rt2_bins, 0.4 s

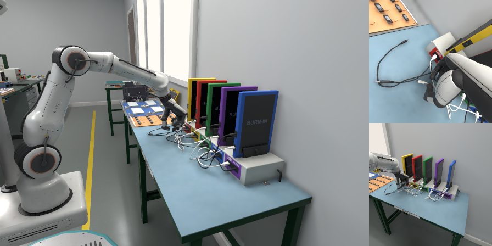R 661 188 45, -19 -11 -98, 96 17 -20, 6, tips 24 47 155, 25 87 157, 9 62 105, -14 57 94, -31 55 84. Base. Camera 187 -812 452, 47 83 -30, 88 -48 2

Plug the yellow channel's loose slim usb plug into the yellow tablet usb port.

0 132 126 113 113 130 155 243 128 128 128 128 128 128 128 128 128 128 128 128 128 128 128 128 128 128
